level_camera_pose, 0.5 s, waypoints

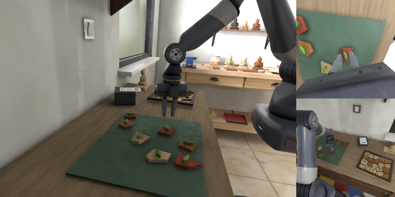R 92 265 657, 0 100 0, 98 0 18, 24. Base. Camera 344, 2 30 95, 100 -5 0
R523566414500600500598500518024 B500500500

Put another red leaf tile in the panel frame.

R522570409500600500598500522024
